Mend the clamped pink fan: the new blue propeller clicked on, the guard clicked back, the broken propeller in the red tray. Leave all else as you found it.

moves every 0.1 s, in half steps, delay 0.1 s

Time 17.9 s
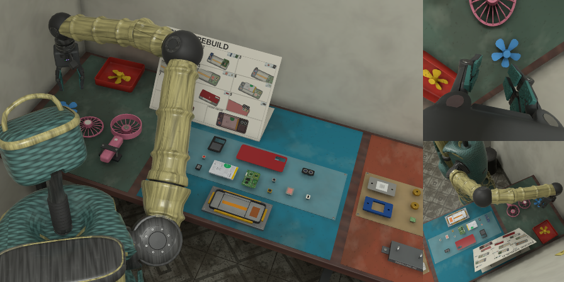C544 R396821641500600500402500479055e495734578

R480520478500500500500e490502503
R493512491
hold
hold
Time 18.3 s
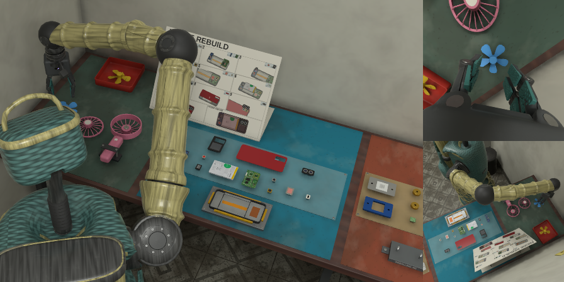C544 R391825635500600500402500479055e492733578

hold
hold
R502524498500500500486
R504548496
R505556494
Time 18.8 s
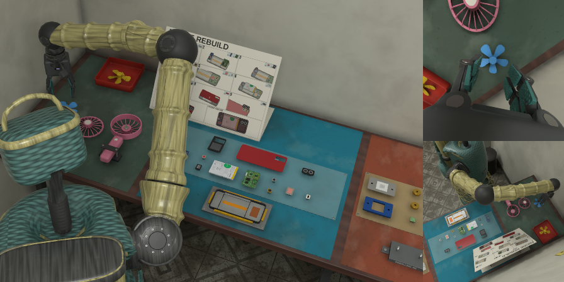C544 R391826635500600500402500479051e492734578

R502548496e501520512
R502538496
R502530498
R500514500
